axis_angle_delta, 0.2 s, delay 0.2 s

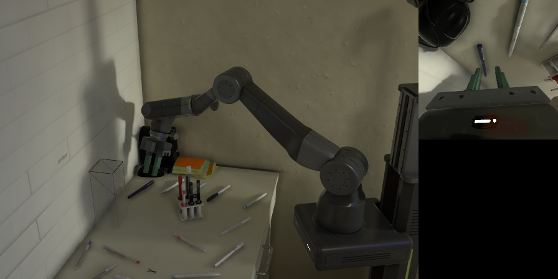R 639 -411 71, 28 32 -90, -74 68 1, 32. Base. Camera 630 1256 977, -12 -90 -43, -99 13 -1

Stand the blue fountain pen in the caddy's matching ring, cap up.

position: 0.5 -1.4 -0.3; rotation: 0.65 -0.75 -0.14 4.5
base: 0.0 0.0 0.0
